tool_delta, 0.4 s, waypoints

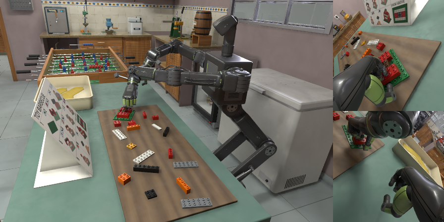R -155 493 1444, -1 100 0, -86 -1 -51, 13, tips 17 27 107, 17 67 108, 6 43 74, -10 40 67, -22 39 60. L -203 555 1220, -2 100 -2, 12 2 99, 11, tips 17 -27 106, 19 -63 101, 7 -44 74, -10 -40 65, -21 -39 59. Base. Camera 581, 2 42 91, 100 -4 0

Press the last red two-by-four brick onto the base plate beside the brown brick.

R498504503501500500499t500500500i499500500m500500500r500500500l501500500 L502504491496498500504t500500500i497491512m500500500r500500500l500500500 B500500500
